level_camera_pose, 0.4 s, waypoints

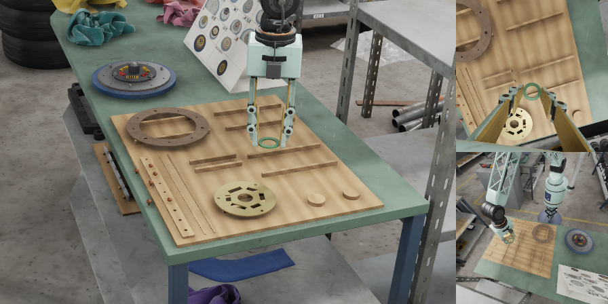R 131 818 1510, 1 100 -1, 100 -2 -7, 50. Base. Camera 919, 2 50 87, 100 -4 0
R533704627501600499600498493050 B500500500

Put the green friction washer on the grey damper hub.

R509703659500600500600500493040
